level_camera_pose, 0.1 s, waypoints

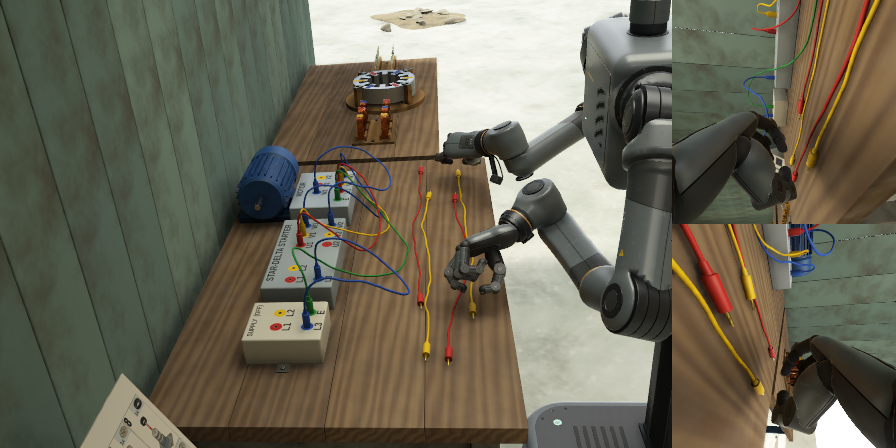R 234 769 1737, 6 65 76, -94 -22 25, 10, tips 17 28 107, 26 65 109, 6 44 75, -13 40 67. L 174 767 1135, -24 64 -73, 97 20 -14, 10, tips 17 -28 107, 26 -65 109, 6 -44 74, -13 -40 66. Base. Camera 814, -5 47 88, 100 10 0
R559692684506565576406478525010t500500500i500500500m500500500r500500500 L544692534476564427597520486010t500500500i500500500m500500500r500500500 B500500500

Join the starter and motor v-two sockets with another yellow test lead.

R558692684506564577406478525010m500500499r500500498 L543692533476564427597520486010
